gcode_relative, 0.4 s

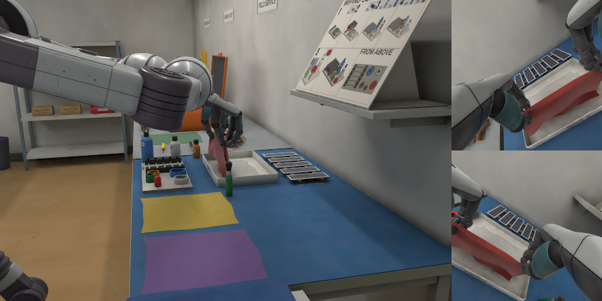R 734 222 143, 0 1 -100, 100 4 0, 0, tips 21 47 154, 30 66 156, 6 64 155. L 724 419 122, -1 0 -100, -100 -3 1, 0, tips 22 -47 152, 29 -66 154, 6 -67 154. Base. Camera 512 -1118 455, 16 96 -25, 99 -17 -2

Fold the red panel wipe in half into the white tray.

T1 G91 G1 X15.1 Y1.2 Z-15.5 A-0.3 B0.5 C0.0 S0.0
T2 G91 G1 X12.5 Y0.3 Z-13.0 A-0.3 B0.5 C0.0 S0.2
